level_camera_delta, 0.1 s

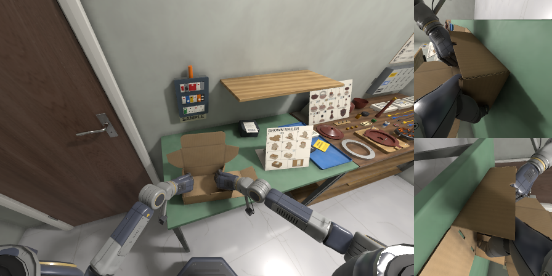R 79 647 386, -2 67 75, -100 1 -4, 0, tips 15 43 124, 22 57 126, 4 53 124, -12 51 120, -28 53 109. L -116 641 357, -19 72 67, -98 -12 -16, 5, tips 14 -37 123, 21 -58 123, 4 -57 124, -12 -57 122, -28 -59 109. Base. Head 0 43. Camera 669, 0 68 73, 100 0 0

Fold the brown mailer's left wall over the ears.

R503514501504501499501t503527487i498483494m500494497r500499500l500499500 L500513500501502500495t502485494i500502499m500503498r500500500l500500500 B500500500
